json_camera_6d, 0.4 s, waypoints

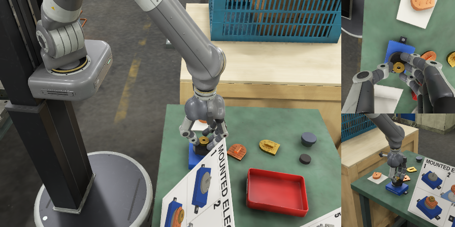R 102 78 935, 4 75 66, 99 -14 9, 25, tips 0 -24 175, 30 14 175, 0 25 178, -30 14 175. Base. Camera 1586, -2 -75 -66
{"arm": {"position": [0.102, 0.078, 0.935], "rotation": [-0.157, -0.651, 0.742, 0.987, -0.137, 0.088], "gripper": 0.025, "thumb": [0.000, -0.024, 0.175], "index": [0.030, 0.014, 0.175], "middle": [0.000, 0.025, 0.178], "ring": [-0.030, 0.014, 0.175]}, "base": [0.000, 0.000, 0.000]}

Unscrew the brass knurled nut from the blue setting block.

{"arm": {"position": [0.104, 0.078, 0.934], "rotation": [-0.864, -0.325, 0.385, 0.503, -0.597, 0.624], "gripper": 0.010, "thumb": [0.000, -0.010, 0.170], "index": [0.030, 0.014, 0.175], "middle": [0.000, 0.012, 0.174], "ring": [-0.030, 0.014, 0.175]}, "base": [0.000, 0.000, 0.000]}
